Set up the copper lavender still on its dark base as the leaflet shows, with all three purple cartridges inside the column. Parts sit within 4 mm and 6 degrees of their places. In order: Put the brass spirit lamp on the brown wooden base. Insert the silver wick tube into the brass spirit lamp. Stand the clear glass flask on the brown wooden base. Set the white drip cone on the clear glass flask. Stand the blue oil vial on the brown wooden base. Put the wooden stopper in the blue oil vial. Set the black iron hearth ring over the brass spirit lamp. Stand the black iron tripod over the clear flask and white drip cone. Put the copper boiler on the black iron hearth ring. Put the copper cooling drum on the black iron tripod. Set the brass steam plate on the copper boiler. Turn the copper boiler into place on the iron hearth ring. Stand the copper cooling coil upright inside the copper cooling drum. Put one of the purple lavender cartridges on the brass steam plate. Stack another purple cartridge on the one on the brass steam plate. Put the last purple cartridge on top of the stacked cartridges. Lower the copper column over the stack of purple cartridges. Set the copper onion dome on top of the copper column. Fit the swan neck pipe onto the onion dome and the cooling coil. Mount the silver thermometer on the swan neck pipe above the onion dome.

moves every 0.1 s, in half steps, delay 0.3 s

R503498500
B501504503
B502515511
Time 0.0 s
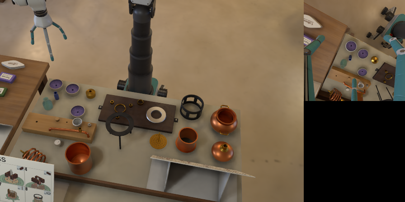C552 R383773548500600500598500479175t500404700i583548700m417548700e361642611

B503530522
R514494498 B504543533
B505553540
B505559544
B505560546
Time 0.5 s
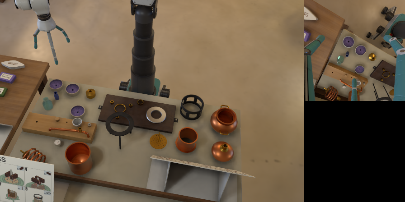C552 R392774540501600500599499484175t500404700i583548700m417548700e366642604

B505556544
R497502503 B505549539
B504539531
B503526522
B501512511
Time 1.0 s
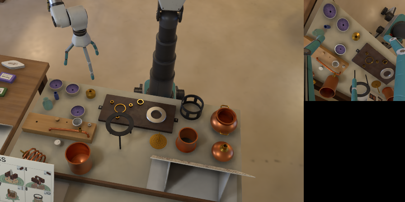C552 R437772515499600500600501500175t500404700i583548700m417548700e397642574

hold
hold
hold
hold
hold
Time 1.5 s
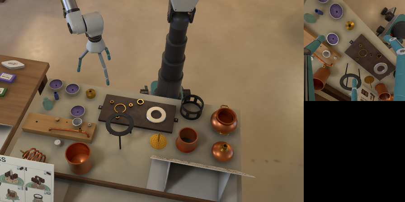C552 R449773508500600500600500506175t500404700i583548700m417548700e410642563

hold
hold
hold
hold
hold
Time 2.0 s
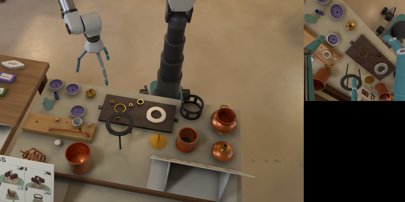C552 R449773508500600500600500506175t500404700i583548700m417548700e411642563

B500500500
R500500503
R491502505e497504511
R481506509499502501500e494508520
R471510513e492512527
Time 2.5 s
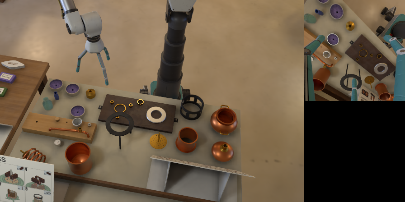C552 R449773508500600500600500506175t500404700i583548700m417548700e411642563

R461516520497504503500e489518538
R457522524e487522542
R455528528e486528546
R457534533500502503500e486534543
R459540536e486536543
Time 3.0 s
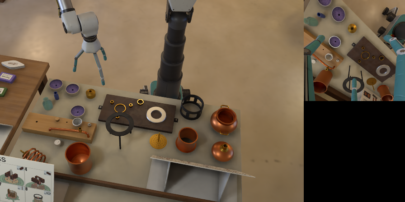C552 R443776511499600499600501504175t500404700i583548700m417548700e409644569

R465542536e487540539
R472544535501500499500e489540535
R478544532501498499500e491540528
R484542529e492540524
R489538527501496499500e494534517
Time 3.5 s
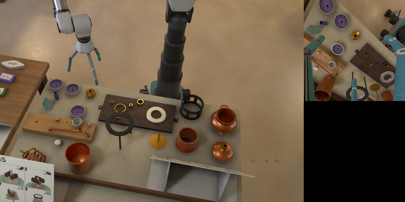C552 R435784517499600499600501503175t500404700i583548700m417548700e407651577

R494530522e495528515
R499524517500496500500e495520513
R500514511e498516507
R501506507
hold
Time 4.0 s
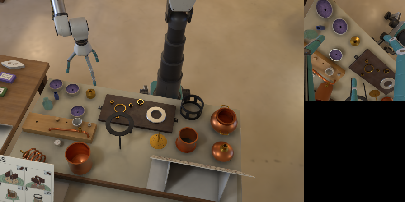C552 R432791522500600500600500505175t500404700i583548700m417548700e405657581

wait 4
R504496502
R506496503
hold
hold
hold
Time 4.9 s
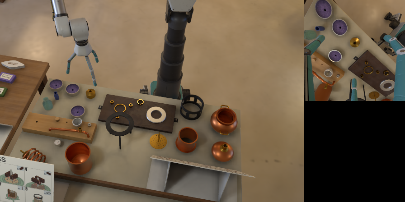C552 R432792523500600500600500506175t500404700i583548700m417548700e405658581

R503510503500494500500t500502500i498499500m502499500
R501524501500488500500t500508500i493496500m507496500
R501556501500480500500t500512500i490494500m510494500
R503582500500476500500t500511500i490495500m510495500
R504602502500472500500t500511500i491495500m510495500
R503606500500472500500t500511500i491495500m509495500
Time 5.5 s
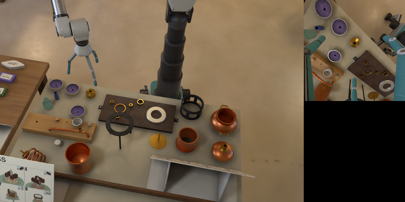C552 R432795523500600500600500509166t500410700i577545700m423545700e405660580

R503594503500474500500t500511500i491494500m509494500
R503576503500480500500t500511500i491494500m509494500
R503548503t500511500i490494500m509494500
R503524503t500511500i490495500m510495500
R501508501499496501500t500511500i490495500m510495500
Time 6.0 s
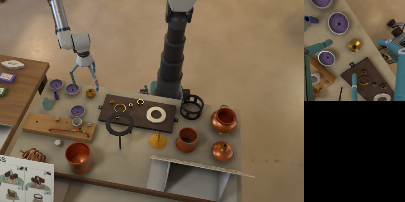C552 R432814523501600500596499527128t500430700i562535700m439535700e405673573

Rt500511500i490494500m510494500
Rt500511500i490494500m510494500
Rt500511500i490494500m510494500
Rt500508499i491495499m509495499
Rt500501500i499499500m501499500
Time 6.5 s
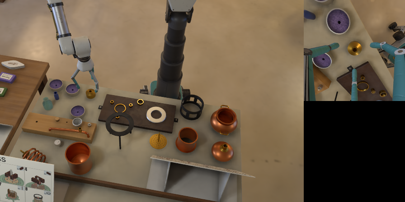C552 R432819523500600500595500531091t500449700i545526700m455526700e405676571

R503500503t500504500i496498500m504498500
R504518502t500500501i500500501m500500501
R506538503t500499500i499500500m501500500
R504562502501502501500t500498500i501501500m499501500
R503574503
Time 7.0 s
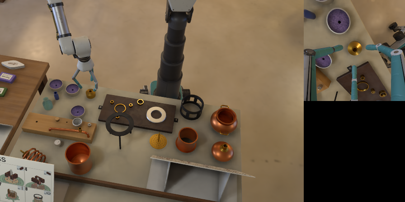C552 R432819522500600500595500531072t500458700i537521700m463521700e405676571

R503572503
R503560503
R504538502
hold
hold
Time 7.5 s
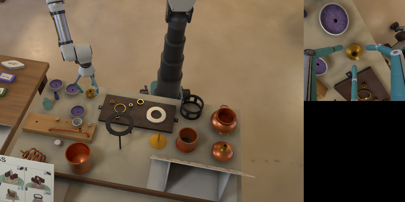C552 R432830523500600501595500531072t500457700i536521700m464521700e406685568

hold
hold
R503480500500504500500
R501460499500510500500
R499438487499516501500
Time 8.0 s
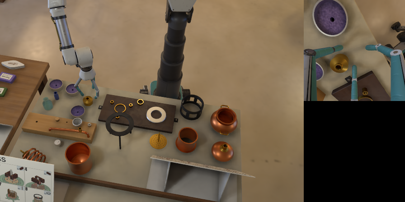C552 R432835523500600501595500530072t500457700i536521700m464521700e407689566

R498426477500520500500
R496428457500522500500
R493438443500522500500
R493454440500520500500
R493468446500516500500
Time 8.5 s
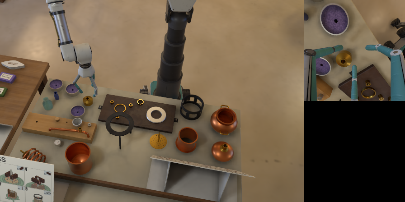C552 R432826520500600500597500522072t500457700i536521700m464521700e406684568

R497480465500512500500
hold
hold
hold
hold
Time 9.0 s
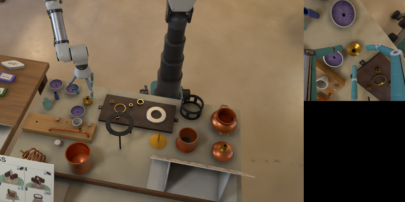C552 R430819510500600501599500510072t500457700i536521700m464521700e406682567

R503518500
R503538500499498499500
R503562500
R503574500
R503572503
R503560503
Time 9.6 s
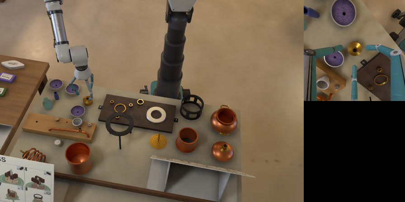C552 R430821509500600501599500510072t500457700i536521700m464521700e406684566

R503538503499500501500
hold
hold
hold
hold
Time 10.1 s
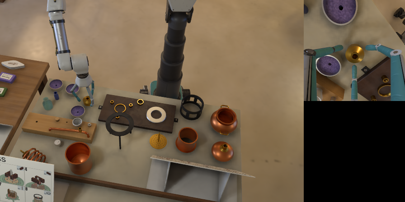C552 R430834509501600500599499511072t500457700i536521700m464521700e408693563

R501498504
Rt500503500i497498500m502498500
R501498504t500505500i496497500m504497500
Rt500505500i496497500m504497500
Rt500505500i495497500m505497500
Rt500506500i495497500m505497500
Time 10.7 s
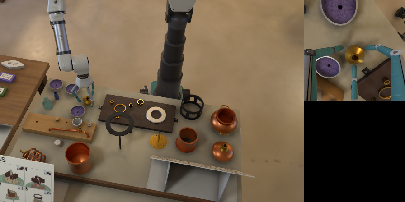C552 R430835509500600500599500511068t500459700i535520700m465520700e408694563

Rt500506500i495497500m505497500
Rt500506500i495497500m505497500
Rt500506500i495497500m505497500
Rt500501500i499500500m501500500
Rt500506498i491495497m509495497
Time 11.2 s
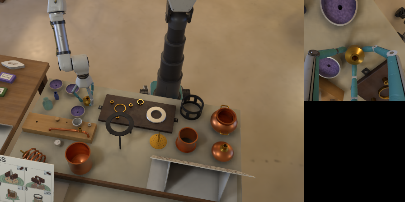C552 R430835509500600500599500511050t500469700i528515700m472516700e408694563

Rt500513496i483491494m517491494
Rt500518495i477487493m523487493
R503494503
R503484503t500516496i477488493
R504472502m523488493
R508454500500498500500
R518440499500496500500
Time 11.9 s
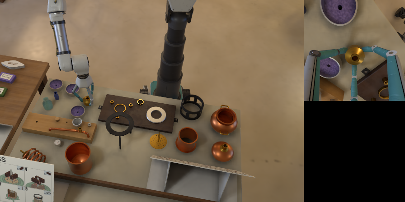C552 R430835510500600500599500511046t500472699i526515699m473515699e408693563

R538428494500494500500
R563426488500492500500
R591432483500492500500
R612442479500490500500e505506479
R628454476500490500500e512524464
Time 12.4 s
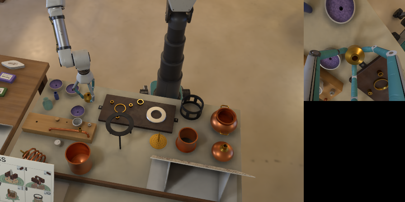C552 R435824508500600500599500513046t500472699i526515699m473515699e407687565

R637464473500490500500
R639474473500490500500
R641484472500490500500
R641490472500490500500
R641494472501490501500
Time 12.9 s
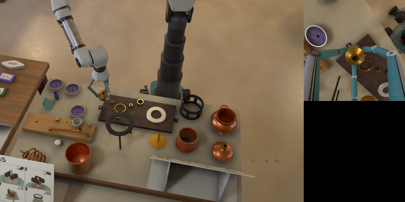C552 R459816503500600500598500520046t500472699i526515699m473515699e409692558

R644496472500490500500
R644496472500490500500
R642498473500490500500e569568421
R641498472499490501500e576564420
R638498474499490501500e580558422
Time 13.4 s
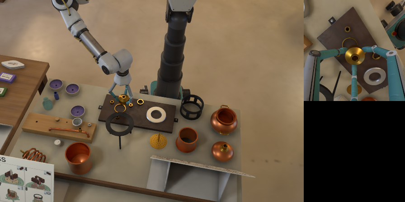C552 R483815498500600500597500526046t500473699i526515699m473515699e416704547

R632498474499490501500
R618498480500492500500
R602498480500492500500
R584498487t500515496i476489493m524489493
R567498489
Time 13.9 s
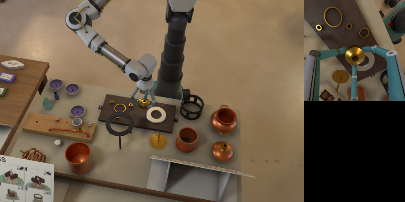C552 R510815492500600500595500533046t500473699i526515699m473515699e432717531

R543498493499498499500
hold
hold
hold
hold
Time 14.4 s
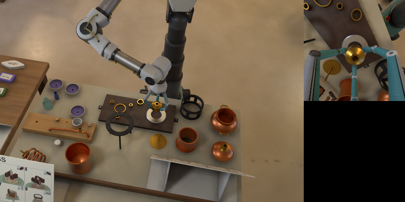C552 R524815489500600500594500535046t500473699i526515699m473516699e444724523

R503516503
R501536501
R501554501
R500560500
R500554500
R500542503500500500500
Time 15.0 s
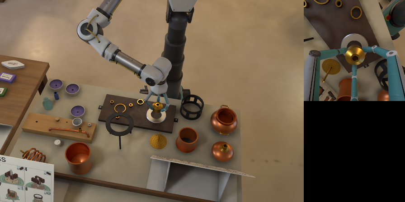C552 R525817489501600500593499536046t500473699i526515699m473516699e445725523

R501530501
R501522501
R501518501
R501516501
hold
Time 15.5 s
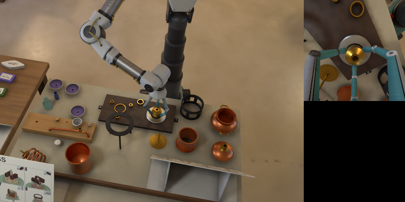C552 R525828489501600500593499536046t500473699i526515699m473516699e447729524

R501506501
hold
hold
hold
Rt500507498i488495497m512495497
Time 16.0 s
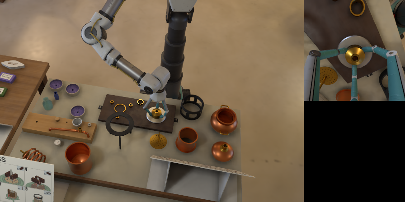C552 R525831489501600500593499536046t500473699i526515699m473516699e448730525

Rt500500501i500500501m500500501
Rt500499500i501500500m499500500
Rt500499500i501501500m499501500
Rt500498499i501501499m499501499
Rt500497500i502501500m498501500
Rt500491500i507504500m493504500
Rt500490501i510506500m490506500
Ri510506500m490505500
Ri507504500m496502500
R501490501t500498500i499499500m501499500
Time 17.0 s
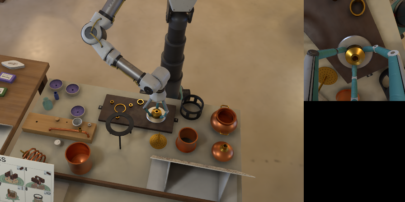C552 R525831489501600500593499536061t500464699i532519699m467519699e448730525

R501474501t500498500m503498500e492484494
R501452501500498500500t500506500i496497500m504498500
R500428503t500512500i493496500m508496500
R486410500501496501500t500512500i490494500m510494500
R468394492500494500500t500505500i490494500m510494500
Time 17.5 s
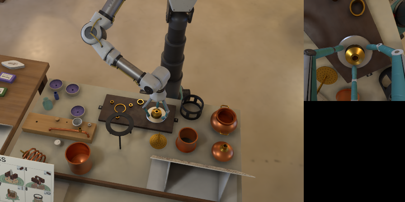C552 R525830489501600500593499536072t500459699i538522699m462521699e448730525

R438392484500490500500t500505500i490495500m509495500
R412398476500488500500t500506499i495498499m505497499
R391414471501488501500t500502500i499500500m501500500
R378428467501488501500t500501500i498498500m503499500
R370442464501488501500t500506499i491494498m509495498
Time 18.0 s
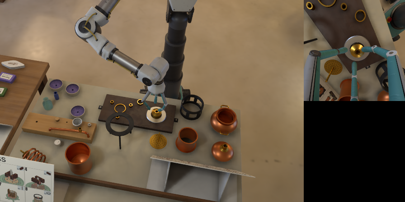C552 R519811487501600500592499539040t500474699i523514699m477513699e438718525

R365450462500488500500t500501500i500499500m500499500
R362458462500488500500t500497501i502501501m497501501
R361464460500488500500
R361470460500488500500
R358478460500488503500
